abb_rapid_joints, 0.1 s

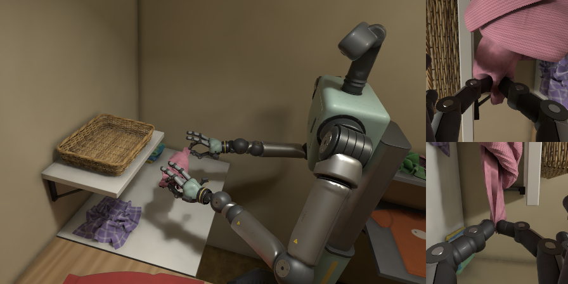R joints -12 14 -16 110 1 -16 9, 594 -128 1068, 94 27 -19, 18 5 98, 0, tips 0 -11 143, 23 78 145, 0 6 143, -23 78 145. L joints 9 43 -55 110 32 -20 33, 597 144 1076, 94 -28 -17, -16 5 -99, 0, tips 0 10 143, 23 -77 145, 0 -8 147, -23 -78 145. Torso joints 934. Base. Camera 309 959 1833, 14 -83 -53, -96 -25 13
T_ROB_R: MoveAbsJ [-11.5,13.6,-16.4,110.3,1.1,-16.1,9.4], vmax, fine, tool0;
T_ROB_R: g_MoveTo 0.0;
T_ROB_R: Set_thumb [0.0,-10.9,142.7];
T_ROB_R: Set_index [23.0,77.8,145.0];
T_ROB_R: Set_middle [0.0,6.2,142.6];
T_ROB_R: Set_ring [-23.0,77.7,144.9];
T_ROB_L: MoveAbsJ [9.1,42.7,-54.5,109.9,31.7,-19.5,32.6], vmax, fine, tool0;
T_ROB_L: g_MoveTo 0.0;
T_ROB_L: Set_thumb [0.0,9.9,143.5];
T_ROB_L: Set_index [23.0,-77.5,144.9];
T_ROB_L: Set_middle [0.0,-7.7,147.3];
T_ROB_L: Set_ring [-23.0,-77.8,144.8];
Set_torso [934.0];
Set_base [0.0,0.0,0.0];

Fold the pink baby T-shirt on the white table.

T_ROB_R: MoveAbsJ [-11.7,14.1,-16.1,106.7,0.6,-4.9,10.0], vmax, fine, tool0;
T_ROB_R: Set_thumb [0.0,11.7,130.4];
T_ROB_R: Set_index [23.0,77.9,144.9];
T_ROB_R: Set_middle [0.0,-24.8,122.3];
T_ROB_R: Set_ring [-23.0,77.4,145.0];
T_ROB_L: MoveAbsJ [8.2,41.8,-54.8,105.9,34.6,-9.1,32.9], vmax, fine, tool0;
T_ROB_L: Set_thumb [0.0,-15.6,127.9];
T_ROB_L: Set_index [23.0,-77.6,144.8];
T_ROB_L: Set_middle [0.0,33.7,116.3];
T_ROB_L: Set_ring [-23.0,-77.8,144.7];
Set_base [-0.2,0.0,0.0];
